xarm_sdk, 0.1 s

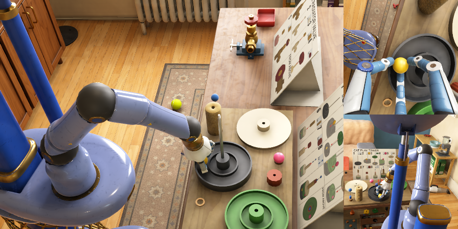R 402 209 60, -1 31 -95, 100 0 -1, 32, tips 0 -25 146, 21 11 146, -20 11 146. Base. Camera 796 -711 1311, -32 62 -71, 93 33 -13
arm.set_servo_cartesian([402.2, 209.1, 59.8, -179.2, -18.0, 89.8])
arm.set_gripper_position(191)
arm.move_thumb(0.0, -24.9, 145.9)
arm.move_index(21.3, 11.3, 145.7)
arm.move_middle(-20.1, 10.9, 145.5)
base.move(0.0, 0.0, 0.0)

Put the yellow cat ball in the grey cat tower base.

arm.set_servo_cartesian([402.4, 208.3, 58.0, -179.3, -18.0, 89.7])
arm.set_gripper_position(98)
arm.move_thumb(0.0, -19.5, 144.1)
arm.move_index(15.1, 6.7, 143.2)
arm.move_middle(-15.3, 8.4, 143.8)
